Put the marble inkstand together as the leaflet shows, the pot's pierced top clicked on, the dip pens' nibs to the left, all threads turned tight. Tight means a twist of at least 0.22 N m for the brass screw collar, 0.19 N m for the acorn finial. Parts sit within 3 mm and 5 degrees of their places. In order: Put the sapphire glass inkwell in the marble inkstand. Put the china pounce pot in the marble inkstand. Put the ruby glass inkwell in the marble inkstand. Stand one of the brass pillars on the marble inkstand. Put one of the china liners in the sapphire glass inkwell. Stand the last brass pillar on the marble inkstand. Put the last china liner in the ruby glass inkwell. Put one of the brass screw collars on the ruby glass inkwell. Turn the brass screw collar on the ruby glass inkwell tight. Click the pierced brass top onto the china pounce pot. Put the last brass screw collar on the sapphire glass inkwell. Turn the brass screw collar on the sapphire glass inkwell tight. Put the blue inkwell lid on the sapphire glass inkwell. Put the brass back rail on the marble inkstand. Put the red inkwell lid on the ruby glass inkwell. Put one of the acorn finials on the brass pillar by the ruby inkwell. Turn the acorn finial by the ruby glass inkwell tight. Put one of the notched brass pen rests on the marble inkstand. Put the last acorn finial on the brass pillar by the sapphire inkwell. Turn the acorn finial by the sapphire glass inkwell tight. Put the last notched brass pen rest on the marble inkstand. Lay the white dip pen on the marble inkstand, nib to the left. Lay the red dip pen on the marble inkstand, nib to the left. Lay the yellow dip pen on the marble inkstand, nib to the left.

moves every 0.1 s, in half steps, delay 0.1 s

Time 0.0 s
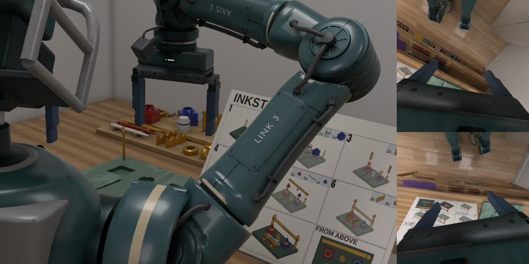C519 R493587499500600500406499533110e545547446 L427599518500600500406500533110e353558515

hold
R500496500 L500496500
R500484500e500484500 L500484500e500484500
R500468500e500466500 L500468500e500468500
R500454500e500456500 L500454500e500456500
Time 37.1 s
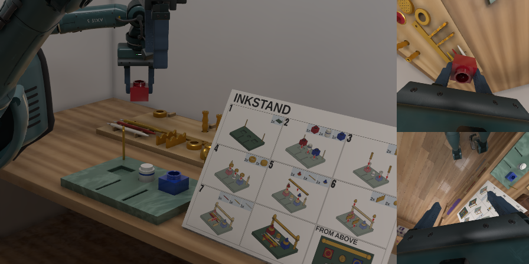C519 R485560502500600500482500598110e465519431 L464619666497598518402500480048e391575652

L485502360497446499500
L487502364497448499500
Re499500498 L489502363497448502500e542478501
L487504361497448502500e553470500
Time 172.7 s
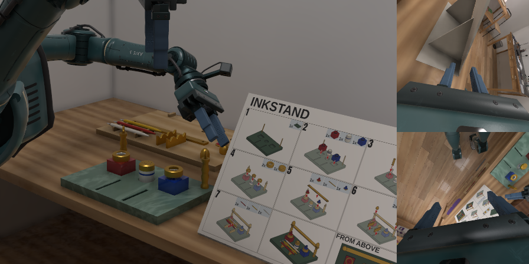C519 R485560502500600501482499598110e465518431 L513616568542558430451450429042e426584648

L481520522501450530500
L484520523501444533500
L484520523499442534500
L481522522500440536500
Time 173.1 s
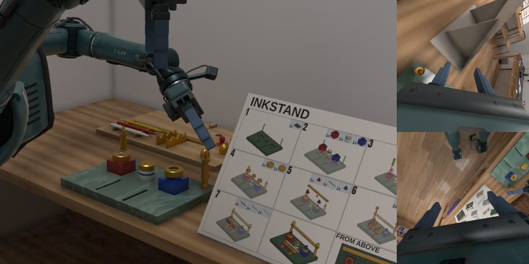C519 R485560502500600501482499598110e465518431 L509620573551569448491444418056e423580649

L480524521500442536500
L482522520500440536500e521488495
L481522522500440536500
L479522522500440536500
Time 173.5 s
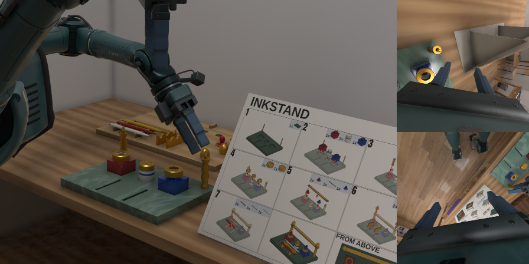C519 R485560502500600501482499598110e465519431 L505625577549581469540448425056e426579648

L477522520500440536500
L476522519500442536500
L475520520500442536500
L474520518500442536500
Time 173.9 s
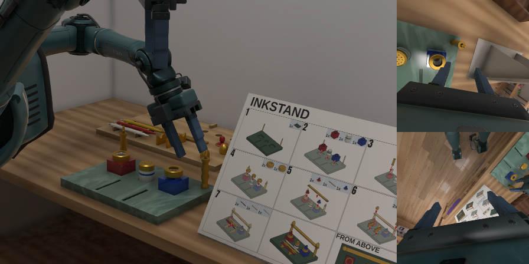C519 R485560502500600501482499598110e465519431 L500629582535593487579463450056e432579646

L475520517502442535500
L474520515502442535500
L474518515501444533500e524498486
L477516513500452529500e518494490
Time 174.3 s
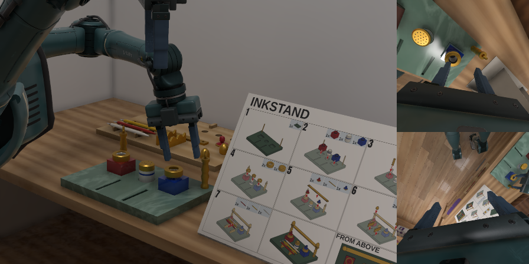C519 R485560502500600501482500598110e465518431 L494633585514599498598486488056e438579643

L483512511500464522500e513498491
L489506505500478514500
L495502503500490507500
hold
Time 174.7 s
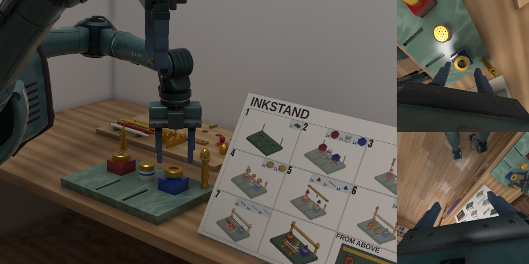C519 R485560502500600501482499598110e465518431 L491635587500600500599500511056e440579642

hold
L499500498500500500500
hold
hold
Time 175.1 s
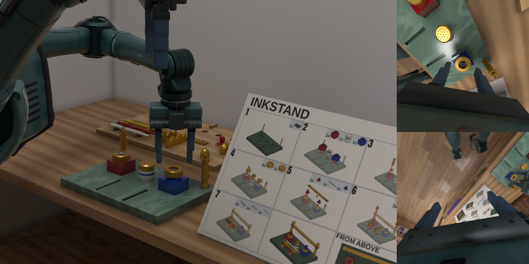C519 R485560502500600501482499598110e465518431 L491635587499600500599501512056e440579642

hold
Re497512502 L501508502e498512501
L501516502
L498526501
L498528501
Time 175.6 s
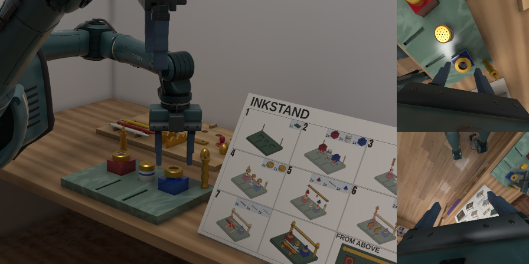C519 R485560502500600501482499598110e465519431 L491637587499600500599501512056e440581642

L498528501
L501516502
hold
hold
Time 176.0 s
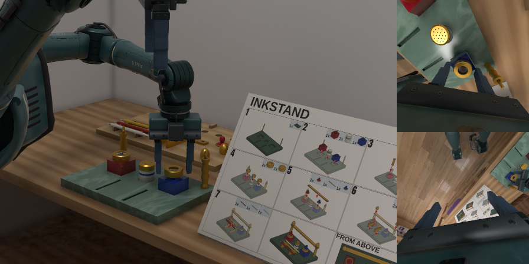C519 R485560502500600501482499598110e465519431 L491642587499600500599501512056e440583642

L500500500499500498480
hold
L500500500500500500500
hold
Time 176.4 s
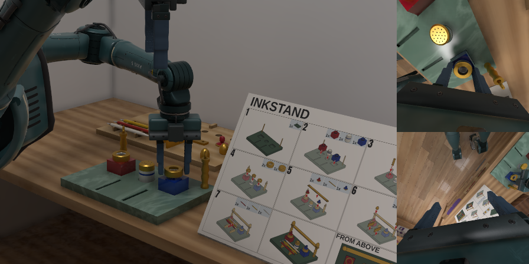C519 R485560502500600501482499598110e465519431 L491642587500600499599500512041e439583642

hold
hold
L500500500500522500495
L500502500500560500500
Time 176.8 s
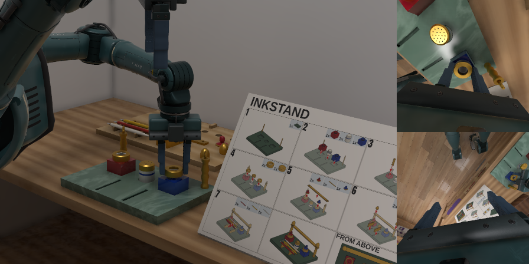C519 R485560502500600501482499598110e465519431 L491642587500600500600500506040e439583642

L500504500500588500500
L500504500500596500500
L500504500500598500500
L500502500500598500500
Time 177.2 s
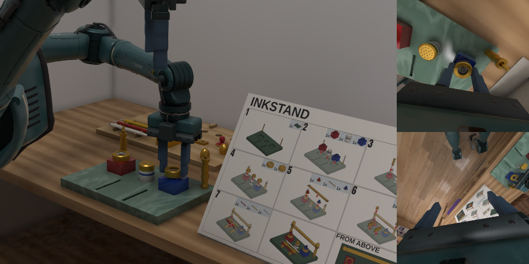C519 R485560502500600501482499598110e465519431 L491642587500600500583500444040e439583642

L500502500500598500500
L500502500500600500500
L500502500500600500500
L500502500500600500500
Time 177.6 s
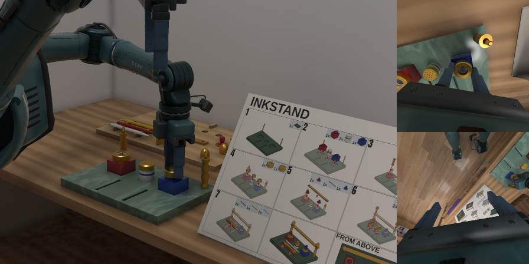C519 R485560502500600501482499598110e465519431 L491642587500600500526500404040e440583642

L500502500499600498500
L500502500499600498500
L500502500500600500500
L500502500500600500500
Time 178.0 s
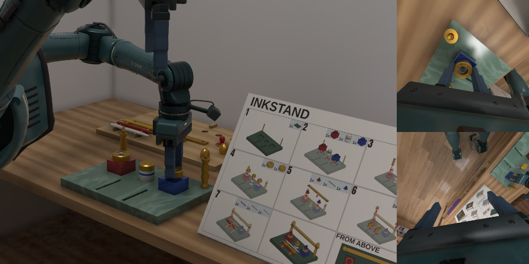C519 R485560502500600501482499598110e465519431 L491642587500600500456500410040e440583642

L500502500500598500500
L500502500499598498500
L500502500500600500500
L500502500500602500500
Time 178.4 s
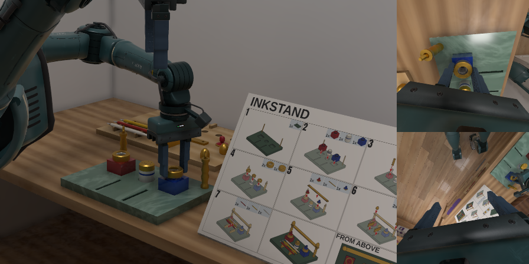C519 R485560502500600501482499598110e465519431 L491642587500600500408500460040e440582642

L500502500498600501500
L500502500498598501500
L500502500500600500500
L500502500500600500500
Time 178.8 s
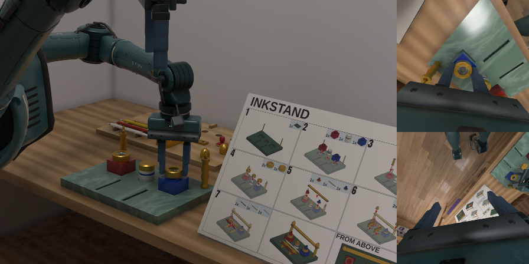C519 R485560502500600501482499598110e465519431 L491642587500600500405500530040e440582642

L500502500500598500500
L500502500500600500500
L500502500500600500500
L500502500500600500500
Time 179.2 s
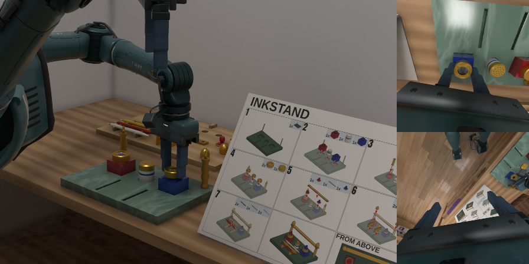C519 R485560502500600501482499598110e465519431 L491642587500600500447500585040e440582642

L500502500500600500500
L500502500500598500500
L500502500500600500500
L500502500500600500500
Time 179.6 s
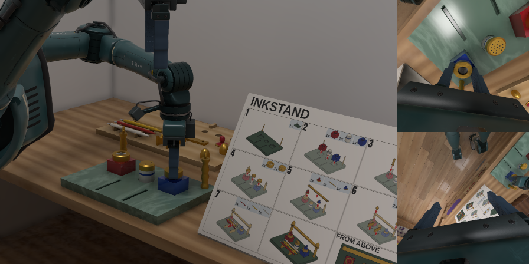C519 R485560502500600501482499598110e465519431 L491642587500600500515500599040e440582642

L500502500500600500510
L500502500500570500500
L500500500500534500500
L500498500
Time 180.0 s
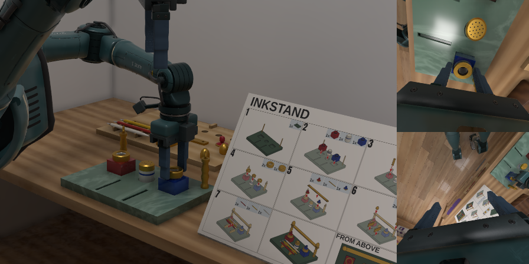C519 R485560502500600501482499598110e465519431 L491643587500600500561500579050e440582642

L500496500
L502496499
hold
hold
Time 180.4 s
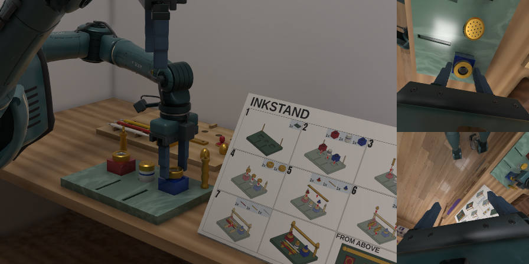C519 R485560502500600501482499598110e465519431 L491642587500600500561500579050e440582642

hold
L500500500500454500500
L500500500500410500500
L500500500500390500500
L498500501500390500500
